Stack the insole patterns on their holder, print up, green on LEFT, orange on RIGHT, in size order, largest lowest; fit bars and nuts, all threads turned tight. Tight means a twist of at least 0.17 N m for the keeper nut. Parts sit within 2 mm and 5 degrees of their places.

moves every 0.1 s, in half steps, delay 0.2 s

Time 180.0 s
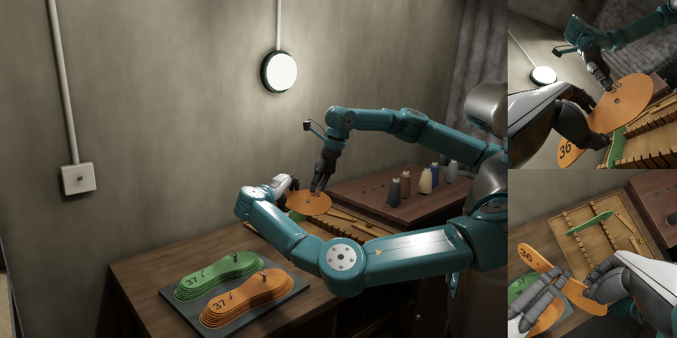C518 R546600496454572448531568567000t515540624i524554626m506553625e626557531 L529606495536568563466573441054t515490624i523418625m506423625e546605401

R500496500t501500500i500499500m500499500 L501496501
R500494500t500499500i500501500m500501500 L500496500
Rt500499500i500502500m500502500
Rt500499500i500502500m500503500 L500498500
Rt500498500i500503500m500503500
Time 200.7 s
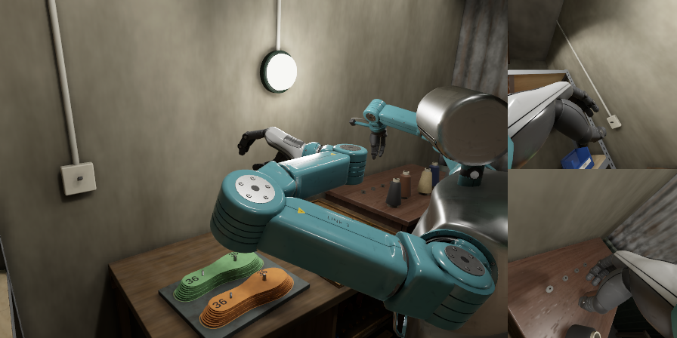C518 R621601596501600502561498579033t514523624i524571625m506571625e654568522 L494561438430555545558581490031t515476624i524430625m506430625e493558361

B514555499
B513549499
B511543499
B509536500
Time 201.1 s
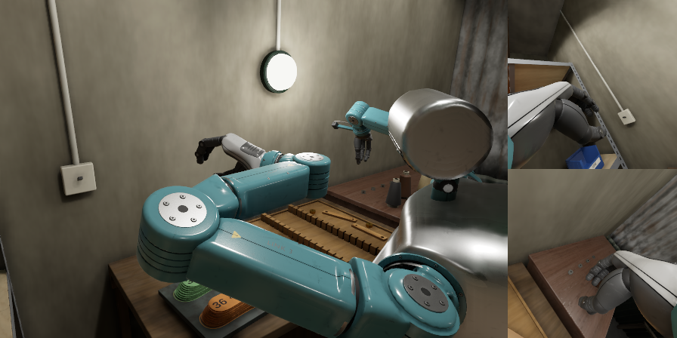C518 R602600579501600502561497579033t514523624i524571625m506571625e634568505 L474561422430555545558581490031t515476624i524430625m506430625e473558345

B508528500
B506520500
B503511500
hold
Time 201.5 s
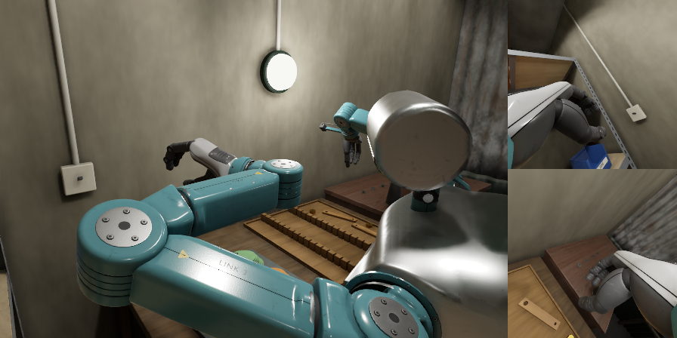C518 R591601571501600502561497579033t514523624i524571625m506571625e624568497 L464561414430555545558581490031t515476624i524430625m506430625e463558336

hold
hold
hold
hold
